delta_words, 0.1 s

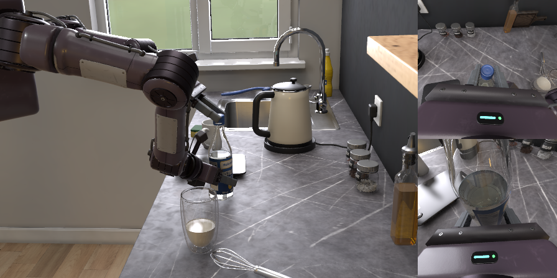R 15 570 1331, 62 52 58, 69 -1 -73, 65. L 8 383 1327, 77 59 -24, -30 0 -96, 30. Camera 621, -1 32 95, 100 4 0

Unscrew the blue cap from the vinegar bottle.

R right 0 tipleft 1 close 10 L near 1 ccw 12 close 30
